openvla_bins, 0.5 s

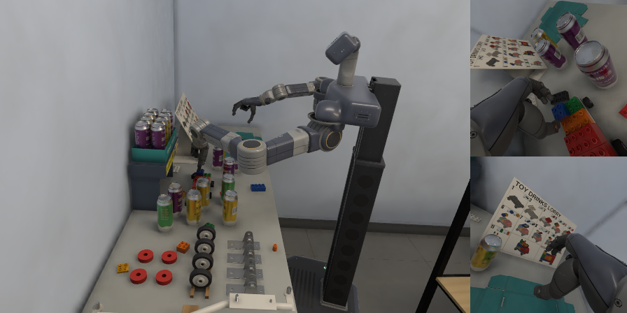R 35 -209 1735, -41 78 47, -87 -49 5, 73, tips 15 2 124, 24 91 125, 7 91 126, -10 41 66, -22 39 59. L -151 36 1438, -21 89 41, -6 40 -91, 41, tips 15 -18 124, 23 -75 125, 7 -75 125, -10 -41 65, -21 -39 59. Base. Camera 1568, 6 -91 -42

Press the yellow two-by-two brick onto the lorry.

128 128 128 128 128 128 195 128 128 128 128 128 128 128 128 128 128 128 128 128 128 128 88 145 72 99 99 169 44 128 121 128 128 135 128 128 136 128 128 129 129 128 128 128 128 128 128
